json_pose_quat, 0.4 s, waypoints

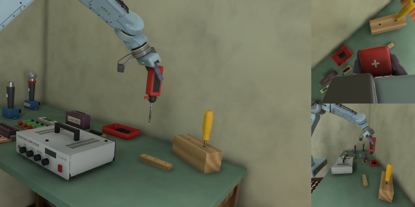R 714 -136 287, 51 -26 -82, -45 -89 0, 41. Base. Camera -45 -663 352, 82 55 -18, 57 -82 10
{"arm": {"position": [0.714, -0.136, 0.287], "rotation": [0.071, 0.927, -0.223, 0.292], "gripper": 0.041}, "base": [0.000, 0.000, 0.000]}

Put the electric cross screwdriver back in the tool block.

{"arm": {"position": [0.796, -0.255, 0.273], "rotation": [0.071, 0.927, -0.218, 0.297], "gripper": 0.032}}
